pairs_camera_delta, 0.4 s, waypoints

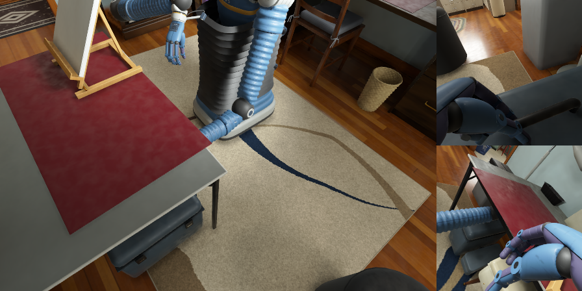R -168 -392 1128, 3 64 77, -37 72 -59, 43, tips 15 13 144, 23 71 142, 6 71 142, -10 72 137. L -274 278 1146, -48 69 54, -66 -69 30, 5, tips 16 -22 146, 15 -48 143, 6 -37 74, -9 -33 62. Camera 1462, 3 -58 -81

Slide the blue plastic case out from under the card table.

R: position x=+37 y=+40 z=+16 rotation rx=-5.5 ry=-7.5 rz=-11.3 thumb thumb_x=+0 thumb_y=+0 thumb_z=+0 middle middle_x=+0 middle_y=+1 middle_z=+0 ring ring_x=+0 ring_y=+0 ring_z=+0 | L: position x=+66 y=-50 z=+34 rotation rx=+1.7 ry=+0.9 rz=-1.7 grip=-5 thumb thumb_x=+0 thumb_y=-16 thumb_z=+0 index index_x=+4 index_y=+21 index_z=-11 middle middle_x=+1 middle_y=+1 middle_z=-4 ring ring_x=+0 ring_y=+0 ring_z=+0
